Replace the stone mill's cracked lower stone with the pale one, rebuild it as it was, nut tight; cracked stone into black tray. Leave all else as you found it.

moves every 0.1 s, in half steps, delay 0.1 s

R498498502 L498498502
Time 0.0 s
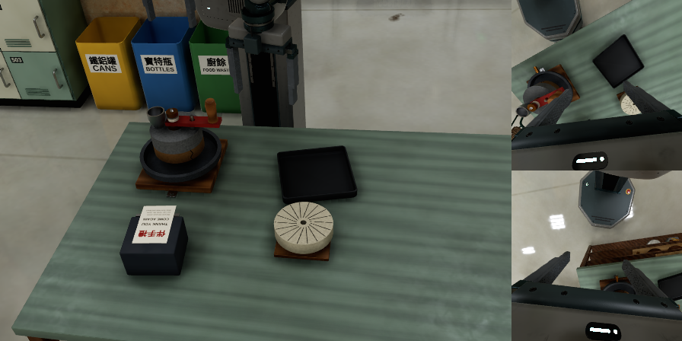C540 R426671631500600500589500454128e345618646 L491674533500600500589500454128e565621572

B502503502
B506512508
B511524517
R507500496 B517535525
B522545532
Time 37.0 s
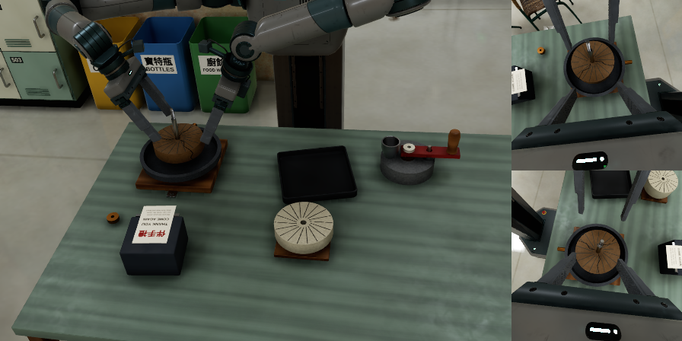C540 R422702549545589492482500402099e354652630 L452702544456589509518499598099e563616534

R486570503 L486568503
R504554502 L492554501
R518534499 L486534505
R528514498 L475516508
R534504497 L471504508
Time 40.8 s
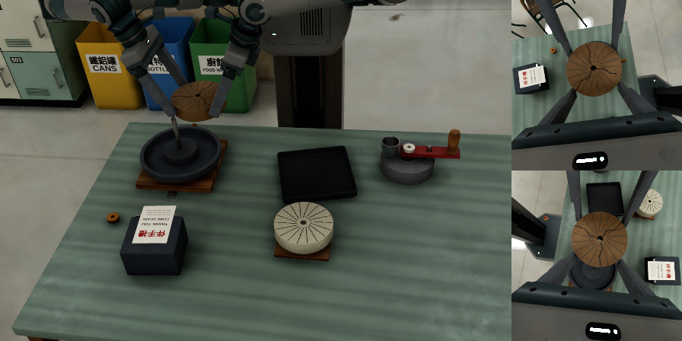C540 R441682544541591493481501402101e361640613 L465681540459591507517500598102e577607537

R642554475e547514409 L595556486
R643554473e554516406 L596556484
R643554473e560520404 L596556484
R643554473e564524405 L596556484
R643556473e570528405 L596558484
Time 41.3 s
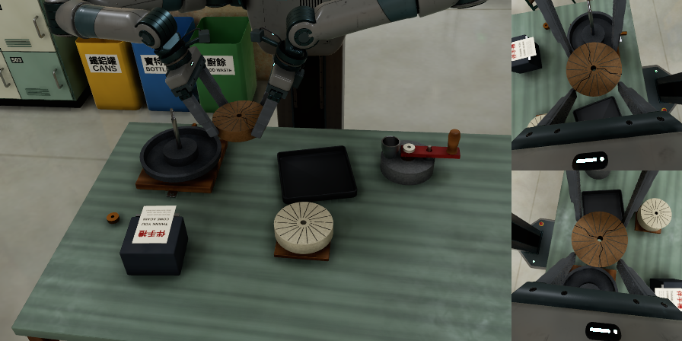C540 R467696539541591493481501402101e373643592 L490696534459591507517500599102e604617536

R643554473e574528408 L596556484
R641554473 L596558484
R641552473 L594556483e596562524
R639552473 L592556483e594558530
R632548474 L585552485
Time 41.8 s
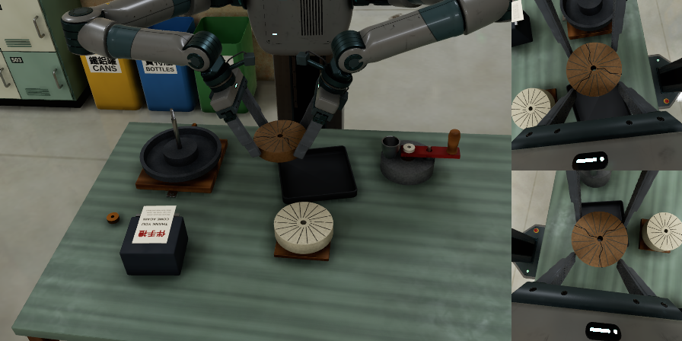C540 R488708534541591493481501402101e385646577 L512708529458591507517500599102e621626539

R614538479 L567542489
R591524485 L544530496
R563510491 L516514501
L496502506
hold
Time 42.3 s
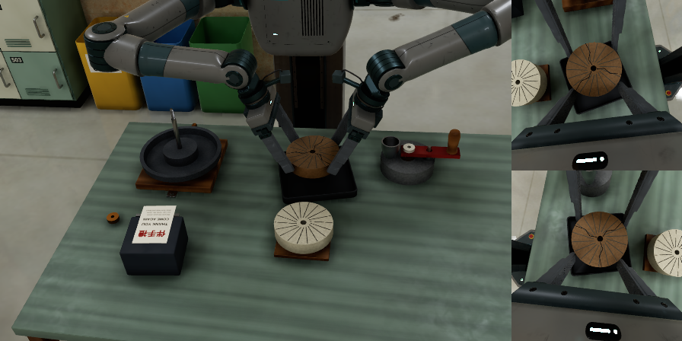C540 R505718530540591493481501402101e399651566 L529717525458591507517500599102e635634545

hold
R524488500
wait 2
R524492500 L477494508
R524504498 L479508508
R526526498 L479528508
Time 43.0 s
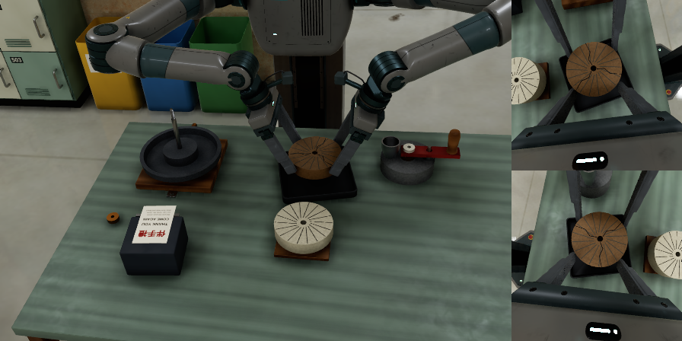C540 R506718530541591493481501402101e399651566 L530718525459591507517500599102e636634546

R526540498 L481542509
R526542498e508534495 L479544508
R524534498e506530496 L479536508
R524524500 L477526508
R520514502 L481514509
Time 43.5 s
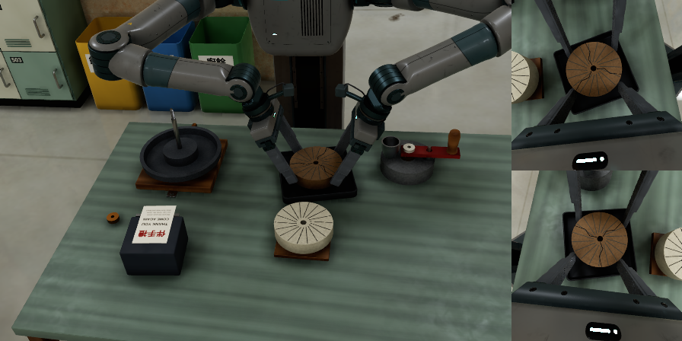C540 R506727529541591493481501402101e400657565 L530727525459591507517500599102e635639544

R514502501 L487504507
R510498501 L489500507
hold
L491498507
hold
